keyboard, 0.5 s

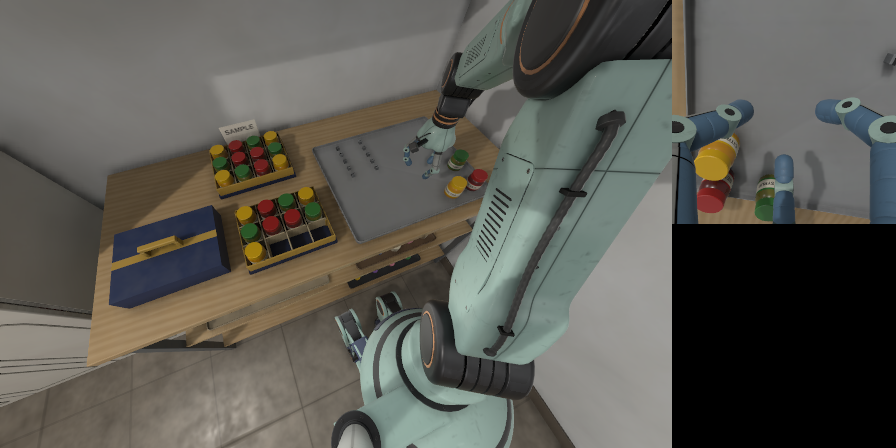R 258 505 477, -2 100 -1, -12 1 99, 58, tips 0 -36 147, 32 19 147, -32 19 147. Base. Camera 1433, 0 88 48, 100 0 0

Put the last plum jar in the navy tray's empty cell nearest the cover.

> d105 w57 x1
